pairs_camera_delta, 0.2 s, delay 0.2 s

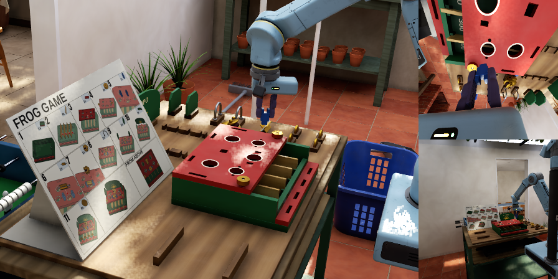R 125 -66 1488, -5 90 42, -100 -4 -3, 19. Camera 730, 5 -91 -42

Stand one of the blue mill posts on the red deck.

position x=-31 y=+51 z=-77 rotation rx=-1.3 ry=+16.0 rz=+7.3 grip=-19
